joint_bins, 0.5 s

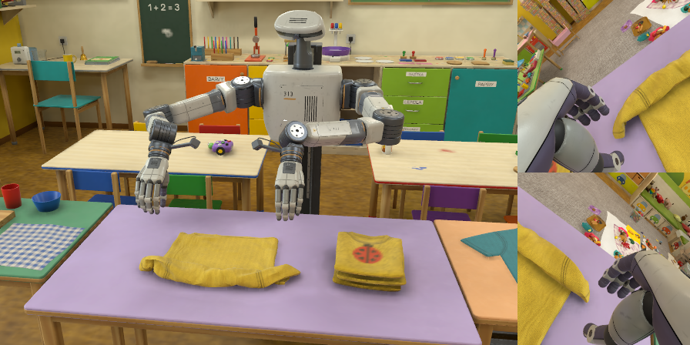R joints 70 56 -63 83 58 -57 29, 697 -367 146, 16 1 -99, 99 0 16, 50, tips 15 15 125, 21 79 125, 4 79 125, -12 79 121, -27 82 109. L joints 86 12 -86 76 43 -72 70, 699 -17 148, 15 -1 -99, -99 0 -15, 50, tips 15 -15 124, 21 -79 126, 4 -80 126, -12 -80 122, -28 -82 109. Torso joints 578. Camera 1933 89 752, -92 -13 -37, -13 99 -1

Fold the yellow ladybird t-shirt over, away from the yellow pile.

116 145 125 172 119 112 158 132 128 128 128 128 128 128 128 128 128 128 128 128 128 128 128 123 124 123 154 130 105 150 133 128 128 128 128 128 128 128 128 128 128 128 128 128 128 128 128
